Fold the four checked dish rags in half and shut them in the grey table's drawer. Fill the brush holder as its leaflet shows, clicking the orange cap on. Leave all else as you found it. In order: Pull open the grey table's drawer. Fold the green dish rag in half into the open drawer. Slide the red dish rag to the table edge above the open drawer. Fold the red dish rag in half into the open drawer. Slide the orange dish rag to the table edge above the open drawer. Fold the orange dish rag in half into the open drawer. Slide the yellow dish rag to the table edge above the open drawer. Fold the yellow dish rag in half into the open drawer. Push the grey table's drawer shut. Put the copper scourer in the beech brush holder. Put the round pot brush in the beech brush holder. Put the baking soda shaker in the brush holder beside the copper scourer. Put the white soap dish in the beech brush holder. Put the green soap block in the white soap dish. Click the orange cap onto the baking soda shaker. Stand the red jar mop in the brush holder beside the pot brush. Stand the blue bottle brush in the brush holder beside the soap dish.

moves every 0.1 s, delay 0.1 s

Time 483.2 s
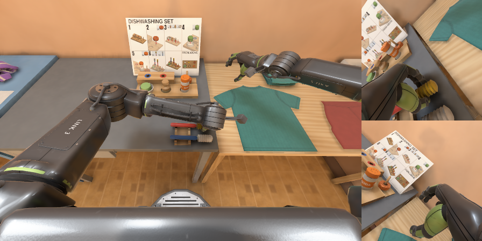C555 R557594387484590540467457584067t515506624i524588626m506587625r490540566l479539560e612546284 L520627336495600500497500400026t515475624i524434626m506434625r490459557l479459553e445569317 E500554

L499486499
L500486499
L499486499
L499488499
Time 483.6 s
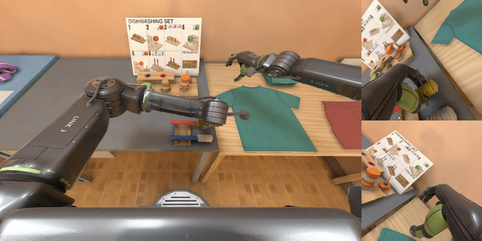C555 R557594387484590540467457584067t515506624i524588626m506587625r490540566l479539560e612546284 L521622336495600500497500400026t515475624i524434626m506434625r490458556l478459551e445565318 E500554

L499491499
L499494499
hold
hold
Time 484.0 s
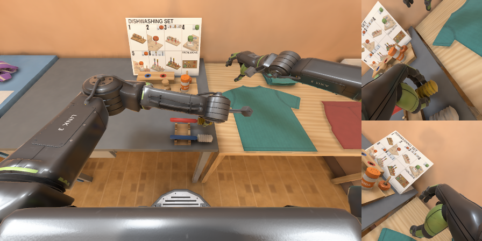C555 R557594387484590540467457584067t515506624i524588626m506587625r490540566l479539560e612546284 L521618336495600500497500400026t515475624i524434626m506434625r490458556l478459551e445563318 E500554

hold
L497495500501499498500
L495490501501499495500
L492486502502498493500
L491483503502498491500
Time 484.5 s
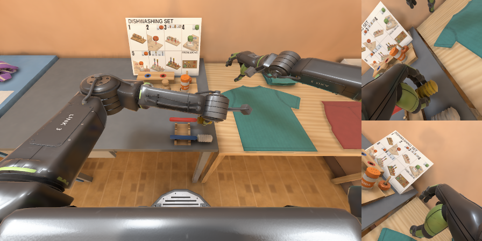C555 R557594387484590540467457584067t515506624i524588626m506587625r490540566l479539560e612546284 L520617336498600501498501400026t515475624i524434626m506434625r490458556l478459551e443563318 E500554

L490481504503498489500
L489480505503497488500
L488480505503497488500
L488481506503497488500e476498497
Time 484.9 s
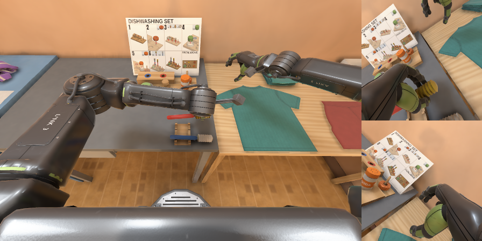C555 R557594387484590540467457584067t515506624i524588626m506587625r490540566l479539560e612546284 L517609338514599504502504400026t515475624i524434626m506434625r490458556l478459551e434563318 E500554

L488481507503497488500e475499496
L487481508503497488500e476501495
L487483508503497488500e475503494
L487483509503497488500t504474491r500499499e475501494
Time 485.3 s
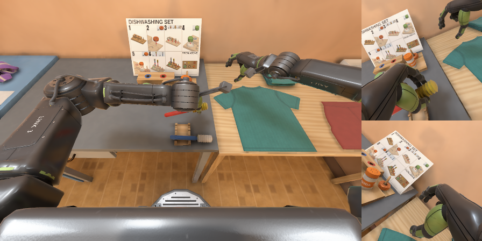C555 R561593383483590540464457583067t515506624i524588626m506587625r490540566l479539560e619545282 L518600337530595510510507401026t515475624i524435626m506434625r490458556l478459551e429561309 E500554

L487482510503497488500
L486482511503497487500
L486483511503497487500
L486485512503497488500
